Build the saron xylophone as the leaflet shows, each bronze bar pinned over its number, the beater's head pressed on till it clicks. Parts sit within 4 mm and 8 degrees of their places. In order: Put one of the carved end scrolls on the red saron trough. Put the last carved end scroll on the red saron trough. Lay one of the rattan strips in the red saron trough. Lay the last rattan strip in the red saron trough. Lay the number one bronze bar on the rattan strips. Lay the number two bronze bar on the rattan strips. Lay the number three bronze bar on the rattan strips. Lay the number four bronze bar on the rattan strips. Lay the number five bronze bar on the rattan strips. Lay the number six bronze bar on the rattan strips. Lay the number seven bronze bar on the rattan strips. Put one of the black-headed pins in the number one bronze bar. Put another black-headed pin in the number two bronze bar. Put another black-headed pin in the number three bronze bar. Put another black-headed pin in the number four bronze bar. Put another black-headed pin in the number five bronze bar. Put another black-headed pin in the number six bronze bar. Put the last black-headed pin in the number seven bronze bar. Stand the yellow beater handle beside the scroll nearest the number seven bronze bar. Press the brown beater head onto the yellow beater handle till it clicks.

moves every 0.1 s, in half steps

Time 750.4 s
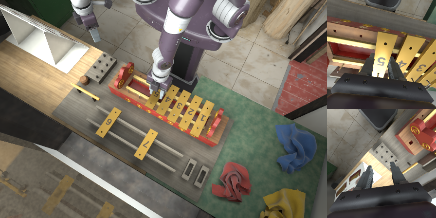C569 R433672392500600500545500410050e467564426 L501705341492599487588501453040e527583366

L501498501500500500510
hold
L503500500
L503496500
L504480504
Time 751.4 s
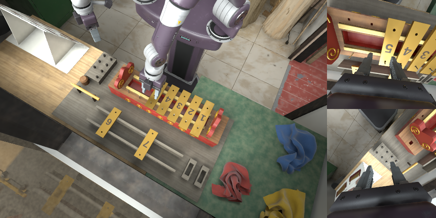C569 R433672393500600500545500410050e467564426 L492696335492599486588500452050e527579367

L396496436496502501500
L388496430
L388496430496500504500
R503498503 L389498432496500504500
L399500436
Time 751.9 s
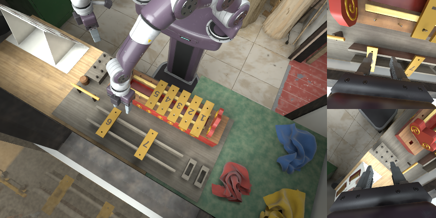C569 R433672393500600500545500410050e467564426 L462696318491598484588500452050e513594360

L413506445496502504500
L438524459
L464538474
L483536486
L494526494
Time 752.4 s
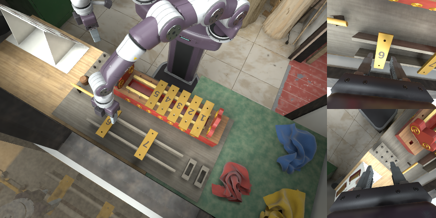C569 R433672393500600500545500410050e467564427 L450703310490598483587500451050e505611355

L501514499
hold
hold
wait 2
L503510497
L500522494
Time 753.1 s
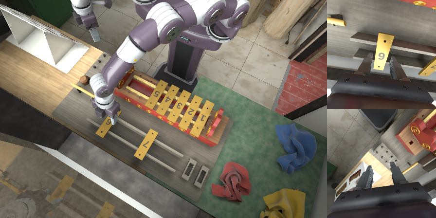C569 R433672393500600500545500410050e467564427 L450705309490598482587501451050e505613354

L497528491
L497528491
L499522493
L501514496
L501506499
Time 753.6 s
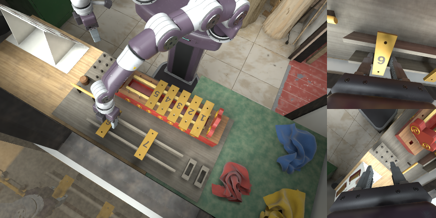C569 R433672393500600500545500410050e467564427 L449712307490598483587500451050e504620353

hold
hold
hold
L503498500500500500460
L503498500500500500460
L501498501500500500460
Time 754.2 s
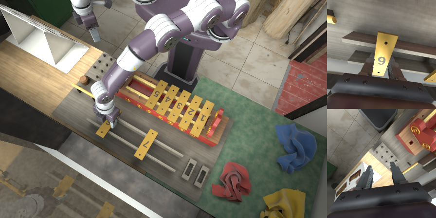C569 R433672393500600500545500410050e467564427 L449713307490598482587500451039e504621353

hold
L503488503
L503472503
L506444509499500501500
L514420520
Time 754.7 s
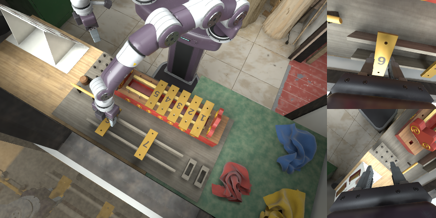C569 R433672392500600500545500410050e467564427 L449708308490598482587500451040e505616353

L528416537
L549434556
L570460572
L584482583501498499500
L591494588
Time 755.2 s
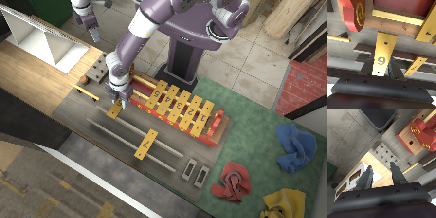C569 R433672393500600500545500410050e467564427 L465695325489598481588501452040e513592363

L592498586
L586500583
L578500575
L566500562501498499500
L552500550
